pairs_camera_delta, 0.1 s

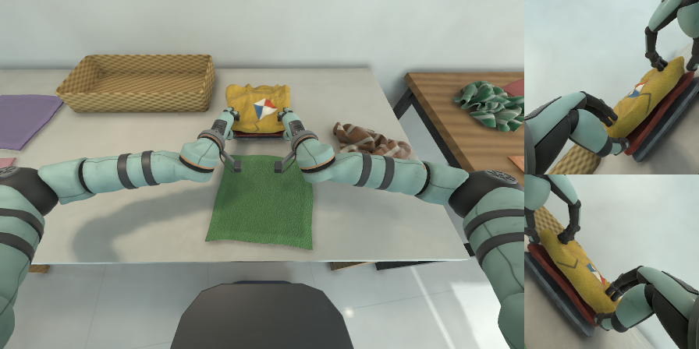R 61 -142 562, -16 -15 98, -19 -97 -18, 31, tips 12 17 104, 18 61 105, 3 61 105. L -82 -143 560, 15 -15 98, -18 97 17, 30, tips 13 -18 105, 18 -61 105, 3 -61 105. Base. Head 0 45. Camera 466, 0 -51 -86

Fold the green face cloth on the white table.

R: position x=+0 y=+3 z=-2 grip=+1 thumb thumb_x=+0 thumb_y=+0 thumb_z=+0 index index_x=+0 index_y=-1 index_z=+0 middle middle_x=+0 middle_y=+0 middle_z=+0 | L: position x=+0 y=+4 z=-4 grip=+1 thumb thumb_x=+0 thumb_y=+1 thumb_z=+0 index index_x=+0 index_y=+0 index_z=+0 middle middle_x=+0 middle_y=+0 middle_z=+0 | base forward=+0 left=+0 turn_left=+0.0 | head pan=+0.1 tilt=+0.0
